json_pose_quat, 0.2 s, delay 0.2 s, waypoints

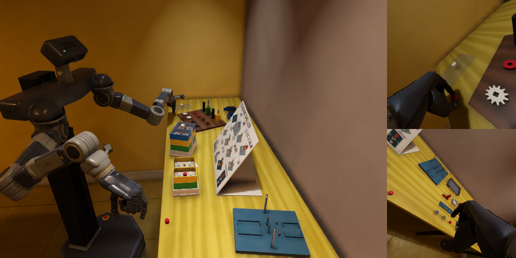R 546 -504 243, 3 -24 -97, 99 14 -1, 39, tips 15 9 124, 15 84 125, 6 43 74, -10 40 66, -22 39 60. L 319 728 30, -2 14 -99, 12 -98 -14, 4, tips 15 -33 124, 16 -59 125, 6 -44 67, -10 -40 59, -21 -40 54. Base. Camera 847 -990 795, -19 87 -46, 98 20 -2
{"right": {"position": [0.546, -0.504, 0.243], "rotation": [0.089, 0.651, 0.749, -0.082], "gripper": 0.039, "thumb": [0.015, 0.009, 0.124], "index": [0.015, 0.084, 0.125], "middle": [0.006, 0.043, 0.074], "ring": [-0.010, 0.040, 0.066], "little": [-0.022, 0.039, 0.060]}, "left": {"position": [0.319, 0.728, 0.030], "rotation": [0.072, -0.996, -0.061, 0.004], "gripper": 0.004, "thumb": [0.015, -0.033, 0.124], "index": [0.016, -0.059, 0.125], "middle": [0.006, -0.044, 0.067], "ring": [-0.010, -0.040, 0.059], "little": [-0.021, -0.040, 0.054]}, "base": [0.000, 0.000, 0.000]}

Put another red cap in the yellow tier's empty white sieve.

{"right": {"rotation": [0.092, 0.649, 0.751, -0.082], "index": [0.015, 0.083, 0.125], "little": [-0.021, 0.039, 0.060]}, "left": {"position": [0.340, 0.667, 0.090], "rotation": [0.069, -0.997, 0.024, -0.003], "gripper": 0.000, "thumb": [0.017, -0.046, 0.120], "index": [0.018, -0.048, 0.121], "middle": [0.006, -0.044, 0.063], "ring": [-0.010, -0.041, 0.056], "little": [-0.021, -0.041, 0.051]}}
